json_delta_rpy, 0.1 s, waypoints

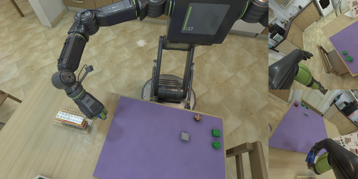R 490 -425 102, -1 0 -100, 49 87 0, 26, tips 15 26 124, 24 67 125, 6 67 125, -10 43 56, -22 41 51. L 446 285 305, 0 0 -100, -100 0 0, 96, tips 15 12 123, 21 -106 124, 4 -106 125, -13 -107 122, -28 -104 102. Base. Camera 746 -232 738, -53 -7 -85, -11 99 -1

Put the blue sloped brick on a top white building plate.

{"right": {"position": {"x": 8.7, "y": -61.9, "z": 13.2}, "rotation": {"roll": 0.0, "pitch": -0.6, "yaw": -25.5}, "grip": 0.11, "thumb": {"thumb_x": 3.0, "thumb_y": 26.0, "thumb_z": -9.0}, "index": {"index_x": -2.4, "index_y": -14.0, "index_z": -3.9}, "middle": {"middle_x": -0.7, "middle_y": -13.0, "middle_z": -4.8}, "ring": {"ring_x": 0.4, "ring_y": -1.3, "ring_z": 1.1}, "little": {"little_x": 0.7, "little_y": -0.7, "little_z": 0.6}}, "left": {"position": {"x": 0.2, "y": 0.9, "z": -0.4}, "rotation": {"roll": 0.3, "pitch": 0.0, "yaw": 0.0}}, "base": {"forward": 0.0, "left": 0.5, "turn_left": 0.0}}
